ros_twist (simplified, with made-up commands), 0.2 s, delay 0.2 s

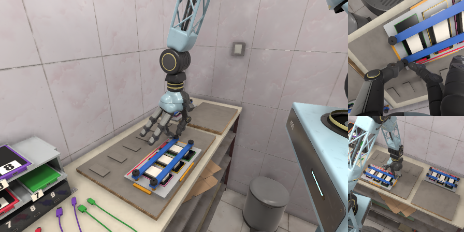R 529 -161 79, 0 0 -100, 61 79 0, 10, tips 0 -18 176, 30 119 162, 0 16 178, -30 125 157. Camera 309 418 447, 33 -84 -43, -93 -37 1

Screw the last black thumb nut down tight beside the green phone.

twist: {linear: {x: -0.005, y: -0.001, z: 0.000}, angular: {x: 0.04, y: 0.02, z: 2.06}}
gripper: {position: 0.010}
thumb: {thumb_x: 0.000, thumb_y: 0.000, thumb_z: 0.000}
index: {index_x: 0.000, index_y: 0.000, index_z: 0.000}
middle: {middle_x: 0.000, middle_y: 0.000, middle_z: 0.000}
ring: {ring_x: 0.000, ring_y: 0.000, ring_z: 0.000}
